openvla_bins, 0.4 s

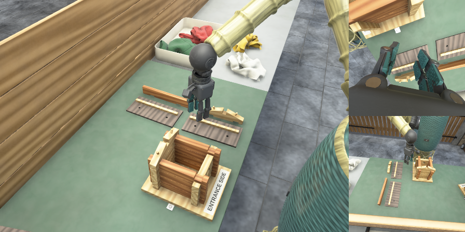R 90 -19 987, 0 71 70, -49 -61 62, 46. Base. Camera 880, -1 -71 -70

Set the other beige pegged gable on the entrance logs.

173 113 186 129 182 179 104 128 128 128
